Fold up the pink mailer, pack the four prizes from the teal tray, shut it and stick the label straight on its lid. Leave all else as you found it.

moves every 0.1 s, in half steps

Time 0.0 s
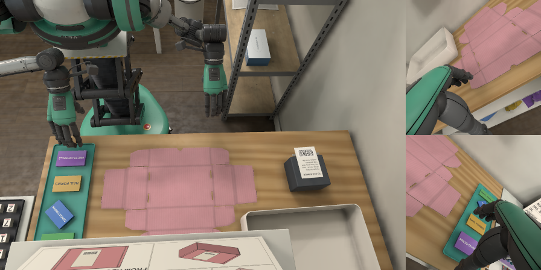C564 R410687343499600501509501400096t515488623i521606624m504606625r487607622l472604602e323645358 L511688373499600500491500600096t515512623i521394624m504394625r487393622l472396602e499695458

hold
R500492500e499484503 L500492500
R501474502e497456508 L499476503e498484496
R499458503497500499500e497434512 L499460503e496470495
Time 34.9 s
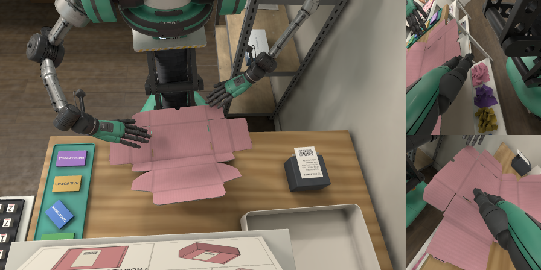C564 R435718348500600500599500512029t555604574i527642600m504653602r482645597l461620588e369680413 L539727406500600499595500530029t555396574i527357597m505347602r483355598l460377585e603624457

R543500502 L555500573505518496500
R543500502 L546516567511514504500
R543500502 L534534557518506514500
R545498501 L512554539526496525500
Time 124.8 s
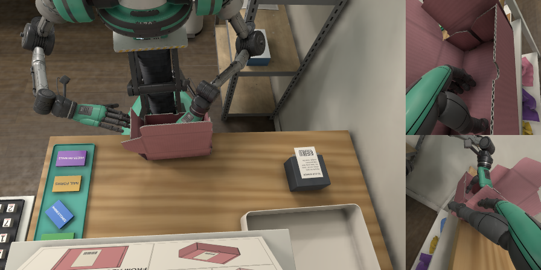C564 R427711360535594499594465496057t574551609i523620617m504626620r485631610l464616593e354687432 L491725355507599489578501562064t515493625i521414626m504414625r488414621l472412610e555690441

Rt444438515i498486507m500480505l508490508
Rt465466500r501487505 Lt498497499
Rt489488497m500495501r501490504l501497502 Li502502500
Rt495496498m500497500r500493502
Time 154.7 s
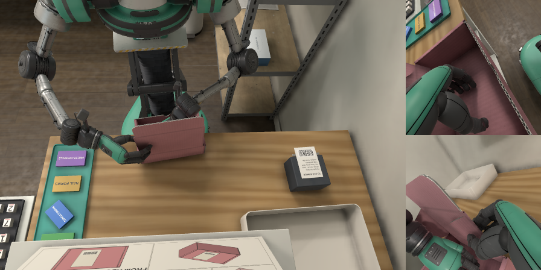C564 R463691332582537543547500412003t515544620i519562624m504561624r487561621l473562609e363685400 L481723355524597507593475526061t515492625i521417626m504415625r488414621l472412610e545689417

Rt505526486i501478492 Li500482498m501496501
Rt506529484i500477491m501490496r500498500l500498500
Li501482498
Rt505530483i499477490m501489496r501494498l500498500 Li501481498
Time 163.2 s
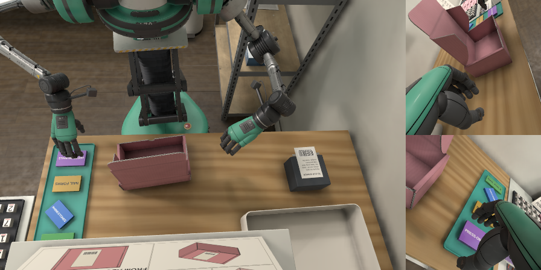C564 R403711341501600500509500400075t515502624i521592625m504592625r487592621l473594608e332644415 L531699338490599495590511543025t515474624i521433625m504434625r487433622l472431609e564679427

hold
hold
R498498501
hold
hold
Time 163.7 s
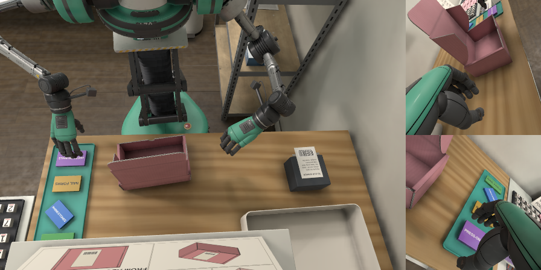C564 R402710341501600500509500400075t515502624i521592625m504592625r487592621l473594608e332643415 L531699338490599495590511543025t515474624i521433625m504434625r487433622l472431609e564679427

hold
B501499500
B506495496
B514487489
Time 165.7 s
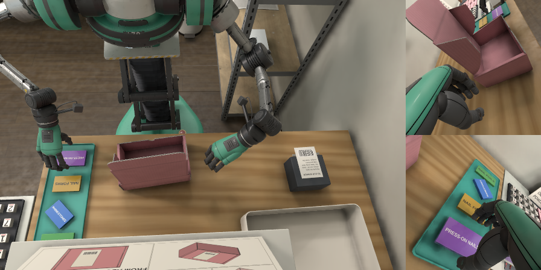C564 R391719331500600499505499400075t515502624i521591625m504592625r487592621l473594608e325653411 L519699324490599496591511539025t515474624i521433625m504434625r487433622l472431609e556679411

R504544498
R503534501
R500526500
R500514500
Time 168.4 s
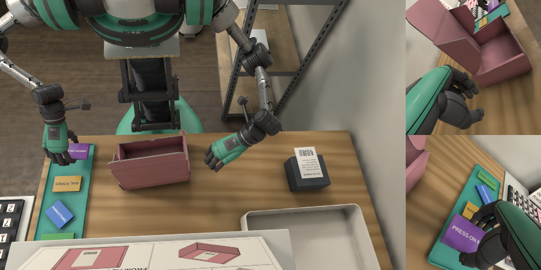C564 R401709332501600505499505400053t514510624i521577625m504578625r488579622l473575609e333667405 L519699324490599496592511539025t515474624i521433625m504434625r487433622l472431609e556679411

R605452511513506500500
R607464515509500500500
R606476518503494501500
R606490522498488501500
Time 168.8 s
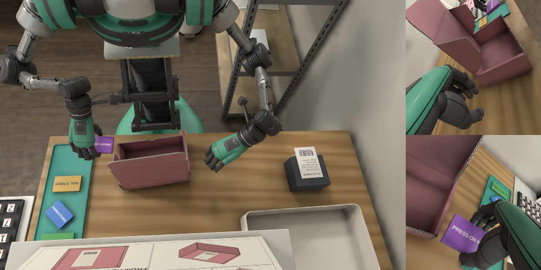C564 R424701335500599511498511401053t515510624i521577625m504578625r488579622l473575609e353681389 L519699324490599496592511539025t515474624i521433625m504434625r487433622l472431609e556679411

R607498524496482500500e573522458
R607500524493482499500e571516463
R605500520492482497500e573514467
R602504509492484497500
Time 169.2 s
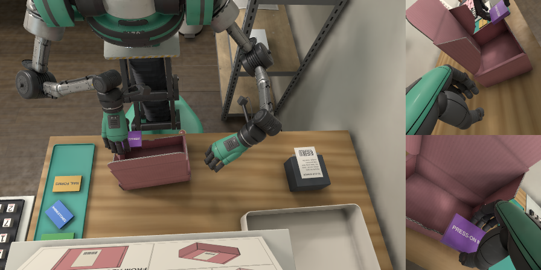C564 R447701340499600506511506401053t515510624i521577625m504578625r488579622l473575609e369686380 L519699324490599496592511539025t515474624i521433625m504434625r487433622l472431609e556679411

R596508492490488498500
R580516468490492498500
R561528451492496497500
R536548454495500498500
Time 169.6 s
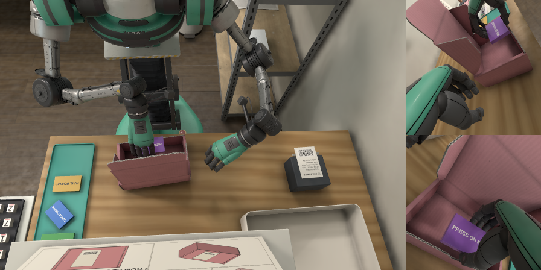C564 R465705333500600500518500402053t515510624i521577625m504578625r488579622l473575609e383686375 L519699324490599496592511539025t515474624i521433625m504434625r487433622l472431609e556679411

R515568466
R503578474
R499578480e489508514
R497560488
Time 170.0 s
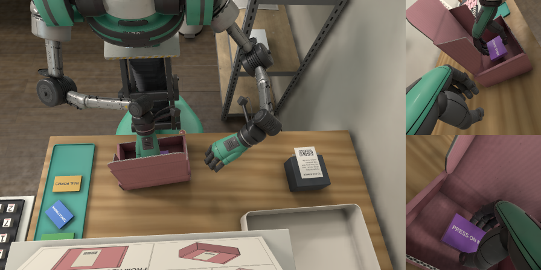C564 R468720328500600499518499402053t515510624i521577625m504578625r488579622l473575609e383688378 L519699324490599496592511539025t515474624i521433625m504434625r487433622l472431609e556679411

R496540495
R497520499
Rt500511500i500494500m501497500r499498500
R500500500t500504500i500498500m500499500r500499500
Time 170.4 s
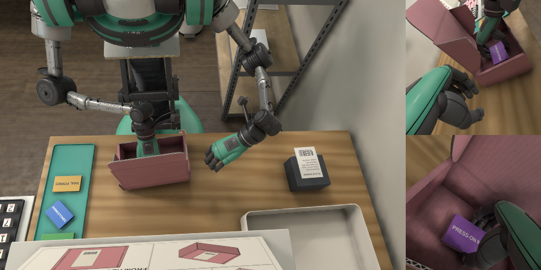C564 R468725327500600499517499402053t515510625i521578626m504578625r487579622l473575609e383689379 L519699324490599496591511539025t515474624i521433625m504434625r487433622l472431609e556679411

Rt500499500i500501500m500501500r500501500l500501500
Rt500499500i500501500l500502500
Rt500498500i500502500m500502500r500502500l500503500
Rt500498500i500502500m500503500r500503500l500503500
Rt500495500i500507500m500507500r500508500l500506500
Rt500492500i500510500m500509500r500510500l500511500
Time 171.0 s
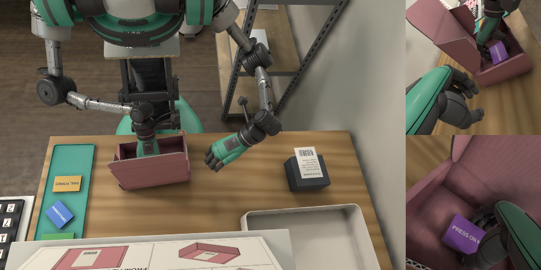C564 R468725327500600499517499402061t514507625i521582626m504583625r488583622l473579609e383689379 L519699324490599496591511539025t515474624i521433625m504434625r487433622l472431609e556679411

Rt501492500l500511500
Rl500506500
Rt500501500
Rt500504500l500502499
Rl500503499
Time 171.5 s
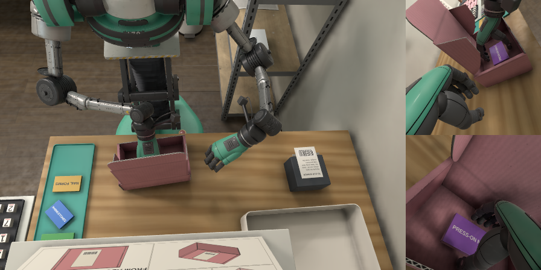C564 R468726327500600499517499402074t515501625i521590626m504590625r488591622l473589609e383689379 L519699324490599496592511539025t515474624i521433625m504434625r487433622l472431609e556679411

Rt500502500i500499500m500499500
Rt500506500i499496500m500498500
R500494500t500511500i499493500m500497500
R499470503t500501500i500501500m500501500l500499501
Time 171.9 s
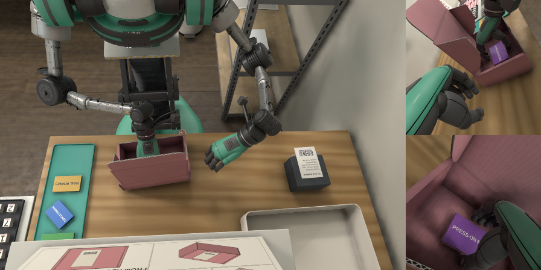C564 R468725327500600499517499402065t515507625i521586626m504588625r488591622l473592608e383689379 L519699324490599496591511539025t515474624i521433625m504434625r487433622l472431609e556679411

R499442507
R497418517l500499500
R492408529
R472422547503500501500e486490489
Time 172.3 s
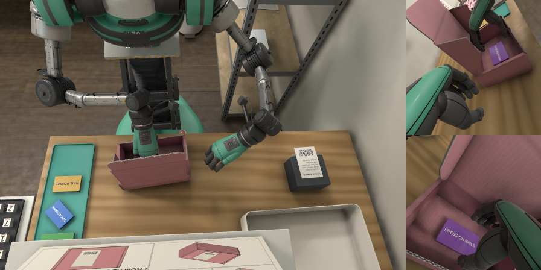C564 R467709330500600499517499402070t515505625i521589626m504590625r488591622l473589609e383687376 L519699324490599496591511539025t515474624i521433625m504434625r487433622l472431609e556679411

R448446558507500501500t500499500l499503499e465494501
R424470545510506502500l499504499e446498517
R405484524510510502500e433496526
R394494500510514502500e423490528
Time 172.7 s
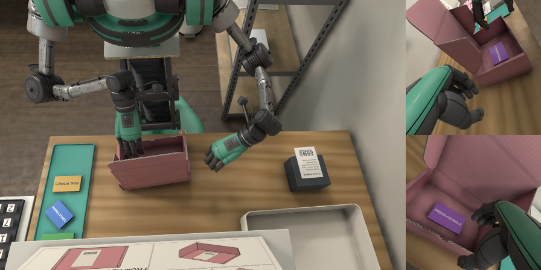C564 R452701340500600504514504401071t515504625i521589626m504590625r488591622l473591609e372686379 L519699324490599496591511539025t515474624i521433625m504434625r487433622l472431609e556679411

R390500484510518502500e422484531
R391500477510518502500
R391500477509518500500
R393506472507516501500
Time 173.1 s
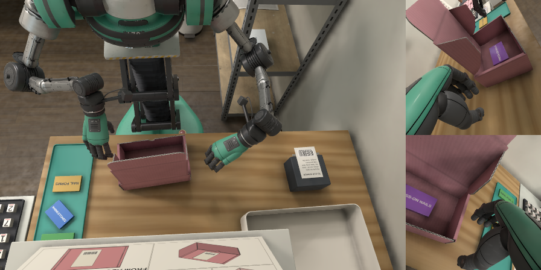C564 R428701336501599511501511401071t515504625i521589626m504590625r488591622l472592608e355682387 L519699324490599496591511539025t515474624i521433625m504434625r487433622l472431609e556679411

R398510463503512501500
R408520447496504502500
R420530434492496502500
R428536428487492502500
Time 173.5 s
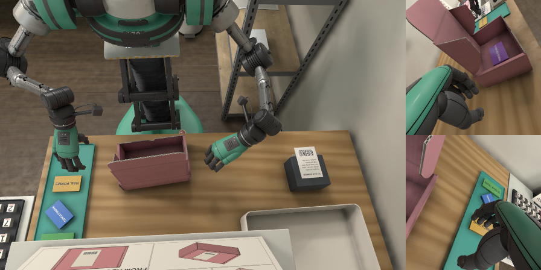C564 R408705325500600510497510400071t515504625i521589626m504590625r488591622l472592608e343675395 L519699324490599496591511539025t515474624i521433625m504434625r487433622l472431609e556679411

R431540427487490500500e467472523
R432544428487490500500
R438542436487492500500
R464526462491496500500
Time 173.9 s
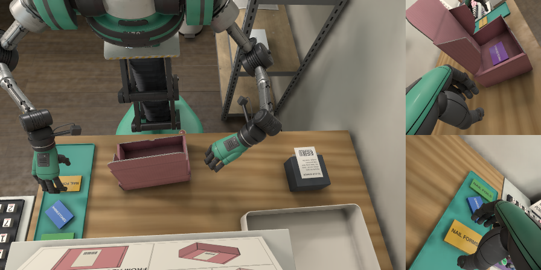C564 R394714309500600501504501400071t515504625i521589626m504590625r488591622l472592608e337671399 L519699324490599496591511539025t515474624i521433625m504434625r487433622l472431609e556679411

R489510487
hold
R503500501498500501500
hold
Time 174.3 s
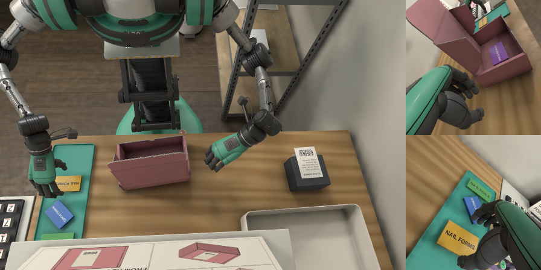C564 R392716308500600499505499400071t515504625i521589626m504590625r488591622l472592608e337671399 L519699324490599496591511539025t515474624i521433625m504434625r487433622l472431609e556679411

R500504500
R500524500
R502544499
R502546499
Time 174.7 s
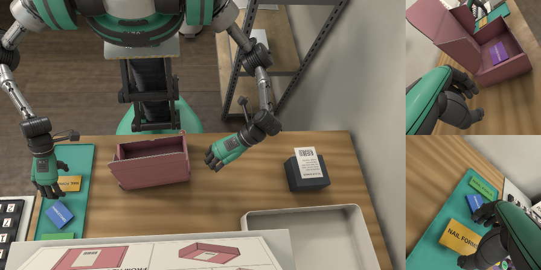C564 R392720308500600499505499400071t515504625i521589626m504590625r488591622l472592608e338673400 L519699324490599496591511539025t515474624i521433625m504434625r487433622l472431609e556679411

R502536499
R500520500
hold
hold
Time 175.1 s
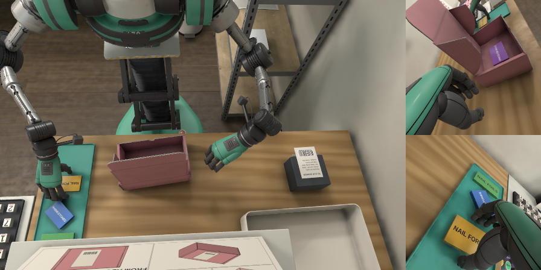C564 R392725308500600499505499400071t515504625i521589626m504590625r488591622l472592608e339674400 L519699324490599496591511539025t515474624i521433625m504434625r487433622l472431609e556679411

Rt500502500i500498500m500497500r500498500l500497501
Rt500507500i500492500m500492500r500492500l500492501
Rt500511500i500489500m500488500r500489500l500488501
Rt500511500i500489500m500488500r500489500l500489500
Rt500511500i500495500m500495500r500495500l500497500
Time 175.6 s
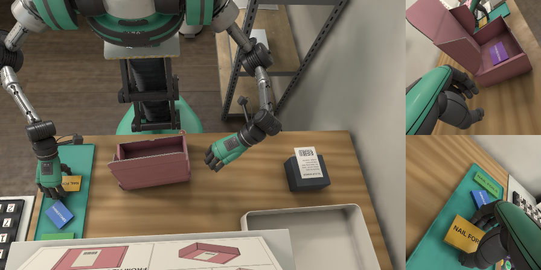C564 R392725308500600499505499400053t515511625i521579626m504579625r488580622l473580610e339674400 L519699324490599496592511539025t515474624i521433625m504434625r487433622l472431609e556679411

Rt500499500m500499500r500494500l500497500
Rt500504500i500498500r500495500l500497500
Rt501509499i500496499m500498499
Rt501514499i500494499m500497499r500498499
hold
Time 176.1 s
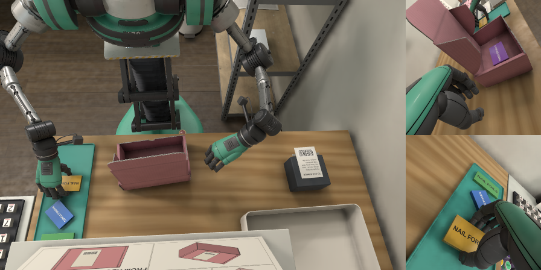C564 R392725308500600499505499400051t515511625i521577625m504578625r487576622l473576609e339674400 L519699324490599496591511539025t515474624i521433625m504434625r487433622l472431609e556679411

Rt500515498i500493499m500495499l500497500
R500502500r500499500
hold
R500496500
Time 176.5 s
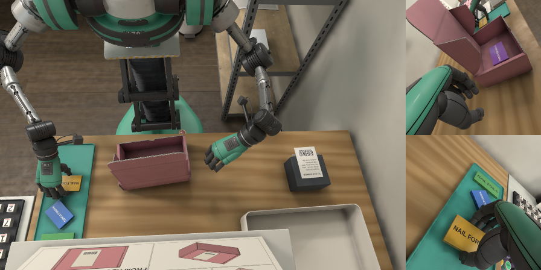C564 R392725308500600499505499400050t515512624i521577625m504577625r487577622l473573609e339674400 L519699324490599496591511539025t515474624i521433625m504434625r487433622l472431609e556679411

R501468502500502500500t500514499
R505436506
R526428527504504500500
R547438551509506500500
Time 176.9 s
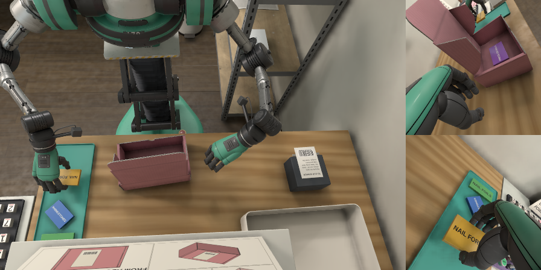C564 R396713312500600501502501400050t515512624i521577625m504577625r487577622l473573609e338672399 L519699324490599496592511539025t515474624i521433625m504434625r487433622l472431609e556679411

R561450566511508499500
R568456572513508500500
R573462574515508499500
R579464571513506498500
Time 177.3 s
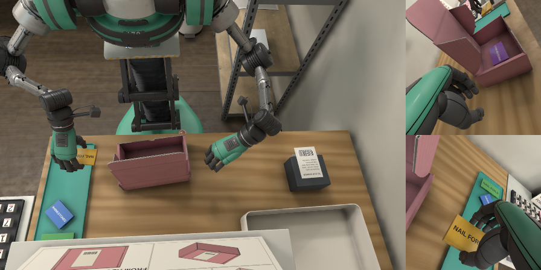C564 R411704327501600510496510401050t515512624i521577625m504577625r487577622l473573609e343676395 L519699324490599496592511539025t515474624i521433625m504434625r487433622l472431609e556679411

R587472560507500501500e552528460
R596482547503492501500e562530454
R603492535498486501500e570530457
R607498528496484500500e574528460
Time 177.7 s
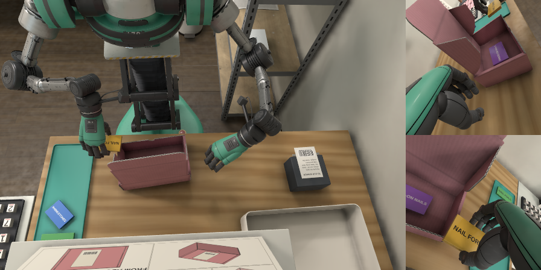C564 R432701336499600510502510400050t515512624i521577625m504577625r487577622l473573609e356682387 L519699324490599496592511539025t515474624i521433625m504434625r487433622l472431609e556679411

R607498524493482499500
R605500520493482499500
R602502513492484497500
R598506500492486497500
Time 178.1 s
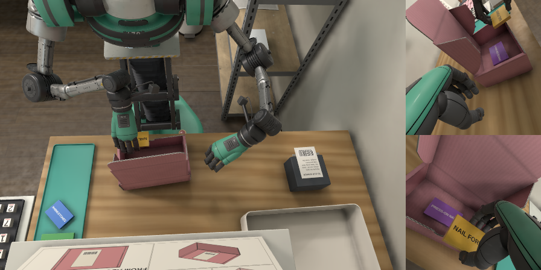C564 R454701340499600504515504401050t515512624i521577625m504577625r487577622l473573609e372686379 L519699324490599496592511539025t515474624i521433625m504434625r487433622l472431609e556679411

R584512475492492497500
R564522454492496497500t499514498
R541542451495498498500
R521560461e507502501
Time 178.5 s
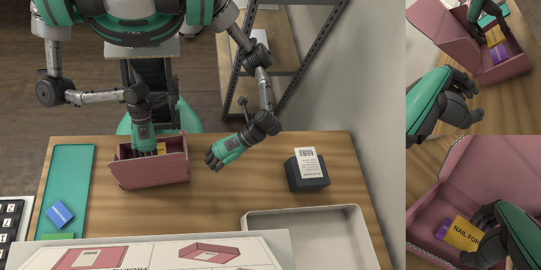C564 R467708331500600500518500402050t515512624i521577625m504577625r487577622l473573609e383687376 L519699324490599496592511539025t515474624i521433625m504434625r487433622l472431609e556679411

R508570471497502499500e495506509
R501572475e493510512
R500558487499500498500
R497538495
